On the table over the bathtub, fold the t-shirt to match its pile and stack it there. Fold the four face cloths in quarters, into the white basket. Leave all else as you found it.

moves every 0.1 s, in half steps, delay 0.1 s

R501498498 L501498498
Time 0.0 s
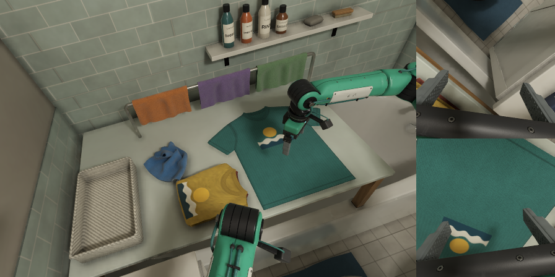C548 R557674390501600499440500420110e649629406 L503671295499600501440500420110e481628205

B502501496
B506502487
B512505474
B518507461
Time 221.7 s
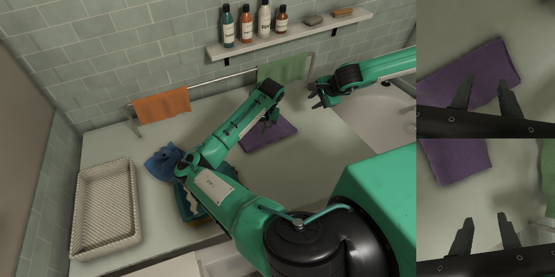C548 R588673443476586545479450584040e688595401 L529682419485598509403483516042e475646347

R519472531495500497500 L517498521497466488500
R518472533495498497500 L519502522497466488500
R518474533495498497504 L518502524497466488505
R517472534494500499500 L519500526497466488500
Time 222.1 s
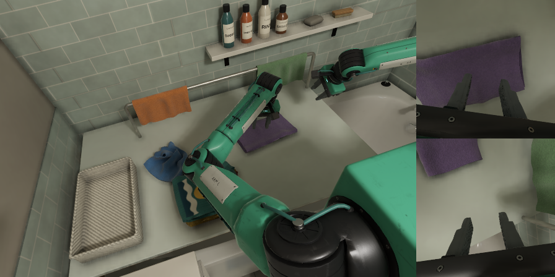C548 R593667451477589540478455586044e690591399 L533682425494600503401494487047e481647350

R517472534494500499500 L519500526497468488500
R513478528496500498500 L515502520498474490500
R508484517 L509502513498482495500
R501490507498500499500 L504498506499492497500
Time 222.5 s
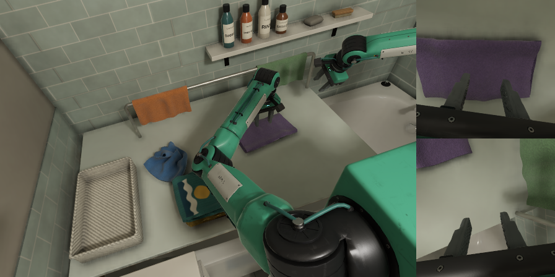C548 R596663457478590538478457588044e691590399 L536683429499600500404499471047e487648353

hold
R499498497 L499498497
hold
hold
hold
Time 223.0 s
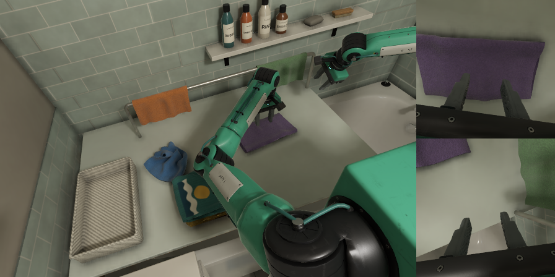C548 R596663457478590537478458588044e691590399 L537683430500600500404500471047e488648353

hold
R497498497 L497498497
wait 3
L500506504500496500500
L501516512500492500503
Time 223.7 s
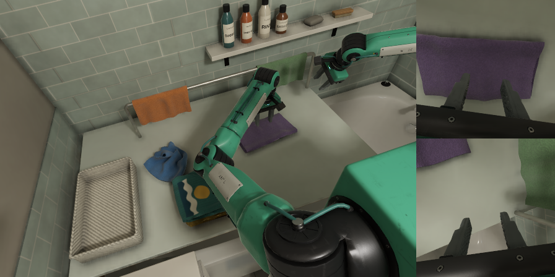C548 R596663457478590537478458588044e691590399 L536683430500600500405500470047e488648353

L501526516501490498500
L503534517503488499503
L502538514502486501500
L500542509500486500500
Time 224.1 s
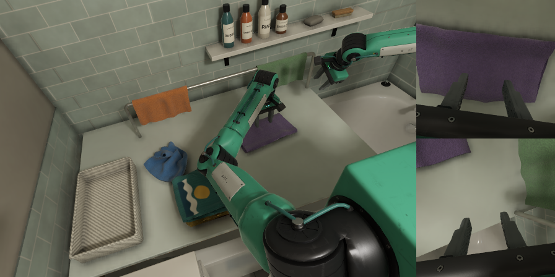C548 R596663457478590537478458588044e691590399 L537689434500600500407500462053e492649353

L501542503
L501540498
L499532497
L499522497
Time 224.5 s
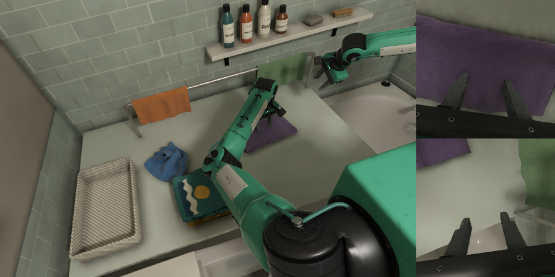C548 R596663457478590537478458588044e691590399 L537699435500600500409500458053e494653352

L499510497
hold
hold
hold
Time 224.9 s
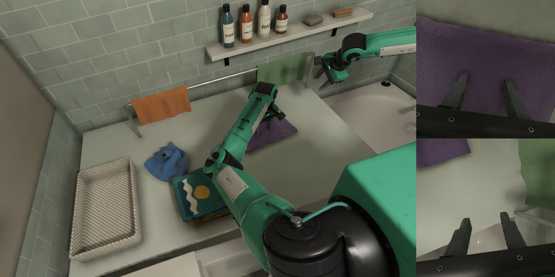C548 R596663457478590537478458588044e691590399 L537701435500600500409500458053e494653352

L499500497
L499502497
L499504497
L499504497
L499504497
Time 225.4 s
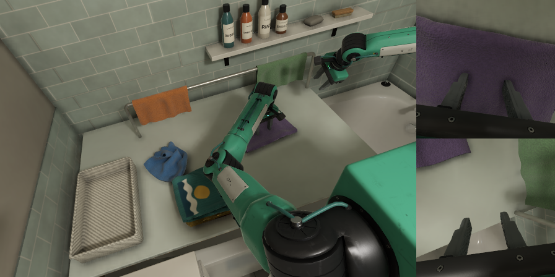C548 R596663457478590537478458588044e691590399 L537702435500600500409500458053e494654352

L499506497
L499504497502500501492
hold
L497504497
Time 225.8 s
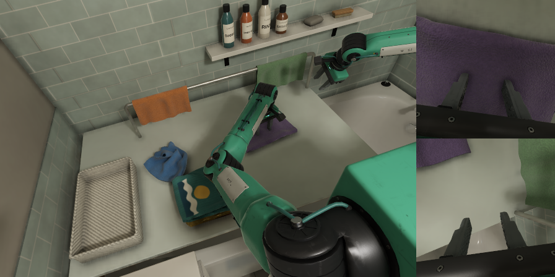C548 R596663457478590537478458588044e691590399 L537702435500600501409500458045e494654352

hold
L499504497498500499493
hold
L499504497500500500497
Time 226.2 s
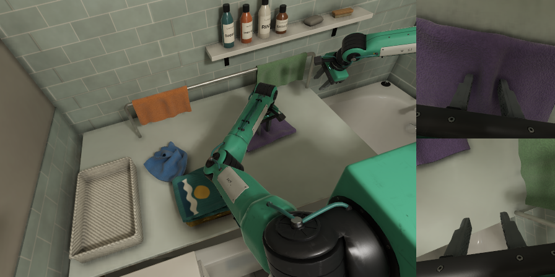C548 R596663457478590537478458588044e691590399 L537702435500600500409500458035e494654352

hold
R499498497 L497506497501498498495
hold
L499504497500500500497
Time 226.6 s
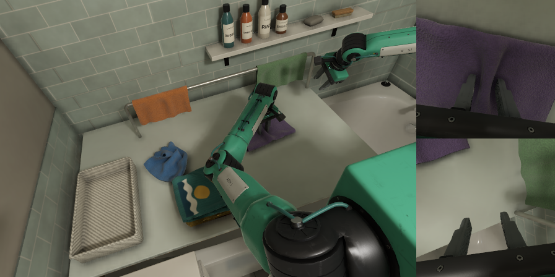C548 R596663457478590537478458588044e691590399 L537702435501600501410501457030e494654352

L499504497500500500490
L499504497500500500495
L497506497
L497506497500500500493
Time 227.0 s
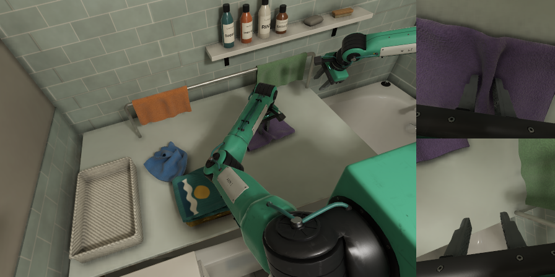C548 R596663457478590537478458588044e691590399 L537703435500600501409500458023e494654352

L497504497
hold
L499506497500500500497
L499506497500500500492
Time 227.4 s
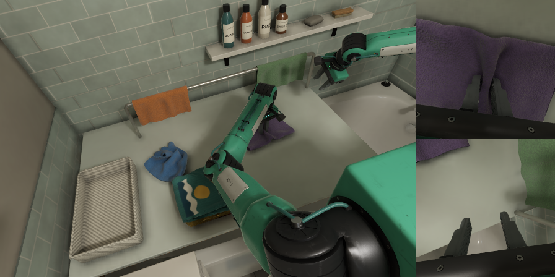C548 R596663457478590537478458588044e691590399 L537703435500600501409500458015e494654352

hold
L499504497
hold
L499504497500500500494
hold
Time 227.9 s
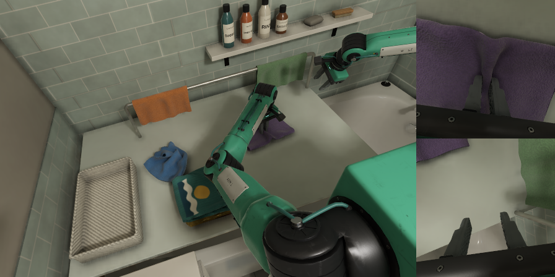C548 R596663457478590537478458588044e691590399 L537702435500600500409500458010e494654352

L500506496500500500495
L500504496500500500495
L499504497500500500495
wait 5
L497490497
L497474497
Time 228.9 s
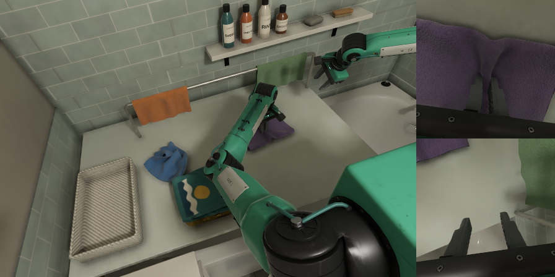C548 R596663457478590537478458588044e691590399 L537702435500600500409500458010e494654352

L497454497
L498438495
L498432495500496500500
L496434494500490500500
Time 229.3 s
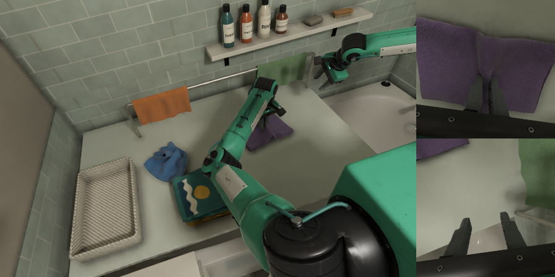C548 R596663457478590537478458588044e691590399 L537692435500600501410500457010e492650353

L493436490500488500500
L489436486498488499500e484476506
L483438484498486499500e471464506
L481438480500486500500e460452506
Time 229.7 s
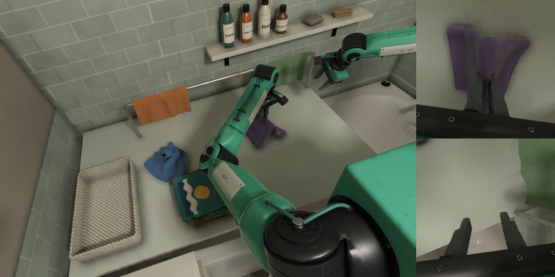C548 R596663457478590537478458588044e691590399 L535678433500600500414500449010e488645354

L481440478500486500500e454444503
L480444477498488499500e455442501
L482456481498490499500e462450500
L487468485500492500500e473460501
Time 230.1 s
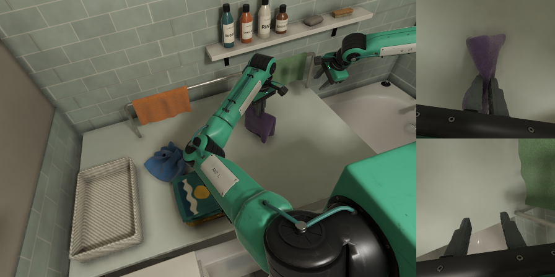C548 R596663457478590537478458588044e691590399 L531666429500600500419500441010e478633355

L493482490e487478500
Le497492501
L499500497
hold
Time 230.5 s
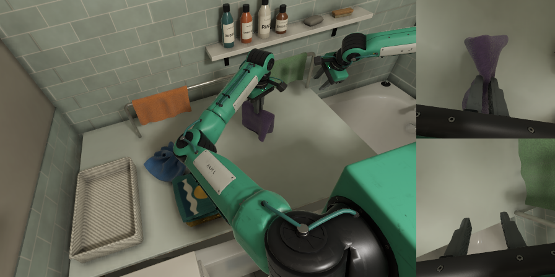C548 R596663457478590537478458588044e691590399 L530663428500600500420500439010e476631355

hold
hold
hold
hold
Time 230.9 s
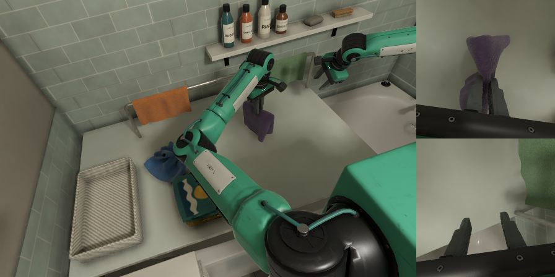C548 R596663457478590537478458588044e691590399 L530663428500600500420500439010e476631354

hold
hold
hold
hold
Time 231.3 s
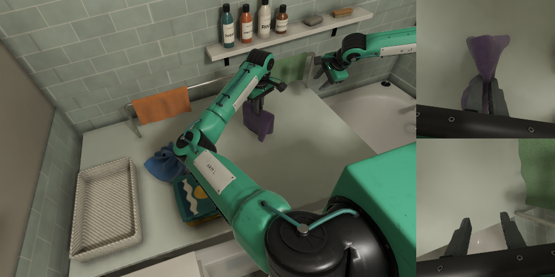C548 R596663457478590537478458588044e691590399 L530663428500600500420500439010e476631355

hold
hold
hold
hold
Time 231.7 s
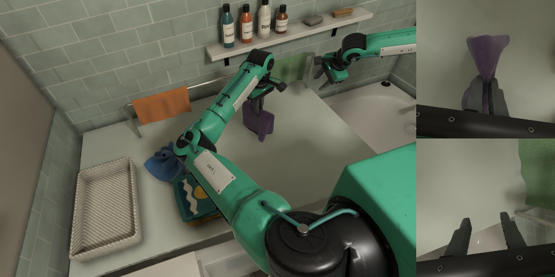C548 R596663457478590537478458588044e691590399 L530664428500600500420500439010e476631355

hold
hold
hold
hold
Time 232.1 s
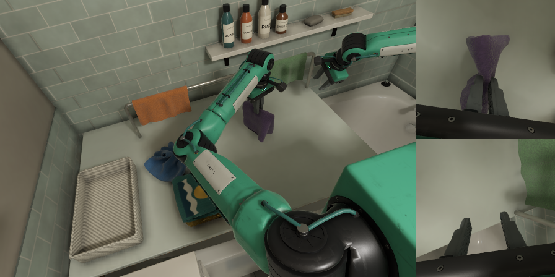C548 R596663457478590537478458588044e691590399 L530664428500600500420500439010e476631355

hold
hold
hold
hold
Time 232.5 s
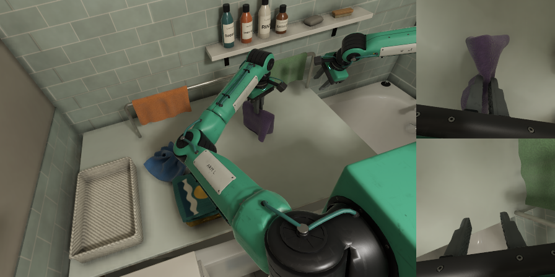C548 R596663457478590537478458588044e691590399 L530664428500600500420500439010e476631355

hold
hold
hold
hold
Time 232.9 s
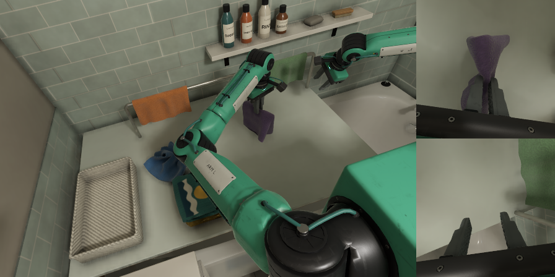C548 R596663457478590537478458588044e691590399 L530664428500600500420500439010e476631355

L482486487501494498500e483486494
L463474474501490498500e457466483
L442462464500484500500e438448472
L428458456498480499500e435452464
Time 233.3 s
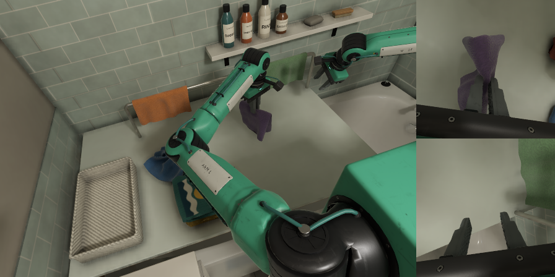C548 R596663457478590537478458588044e691590399 L523659424500600501425500434009e467624351

L422458453498478499500e431452453
L421462453498478499500e436460448
L415470454500478500500
L415480454500478500500
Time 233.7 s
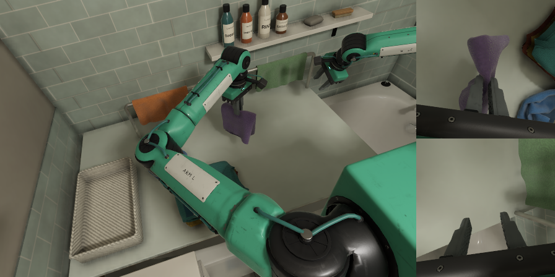C548 R596663457478590537478458588044e691590399 L503651413501600500438501421009e453616339

L413486455498478499500
L413488455498480499500
L413490455499480502500
L412492457499478502500e463490441
